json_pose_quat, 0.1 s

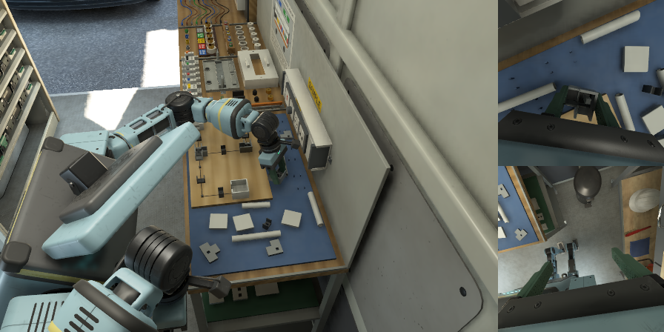R 331 -278 339, 0 0 -100, 0 -100 0, 110. L 643 278 70, 25 -17 -95, -60 -80 -1, 47. Base. Camera 417 -559 1009, 10 69 -72, 99 -13 1
{"right": {"position": [0.331, -0.278, 0.339], "rotation": [0.000, -1.000, 0.000, 0.000], "gripper": 0.110}, "left": {"position": [0.643, 0.278, 0.070], "rotation": [0.044, 0.938, -0.311, 0.149], "gripper": 0.047}, "base": [0.000, 0.000, 0.000]}

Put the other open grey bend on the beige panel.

{"left": {"position": [0.595, 0.281, 0.086], "rotation": [0.052, 0.915, -0.376, 0.135], "gripper": 0.037}}
